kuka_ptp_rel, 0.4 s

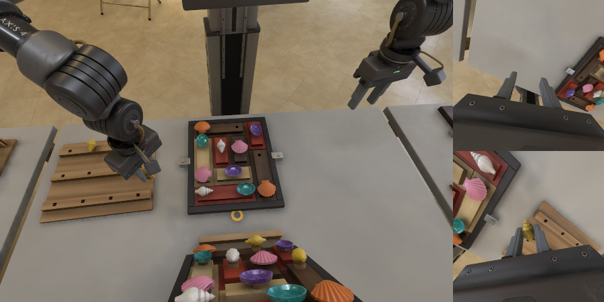R joints 88 43 -107 103 -72 -6 101, 495 -316 881, 0 0 -100, 74 -67 0, 23. L joints 107 36 -114 126 -71 3 8, 430 241 980, 0 0 -100, 17 -99 0, 47. Torso joints 775. Camera 790 -166 1393, -54 9 -84, 15 99 1

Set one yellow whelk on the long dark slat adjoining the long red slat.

R: PTP_REL {A1 1.28, A2 -11.18, A3 -2.48, A4 3.74, A5 1.10, A6 -0.81, A7 -24.74}
R: GRIP(19.1)
L: PTP_REL {A1 -0.04, A2 0.06, A3 0.00, A4 0.01, A5 0.00, A6 -0.04, A7 -0.05}
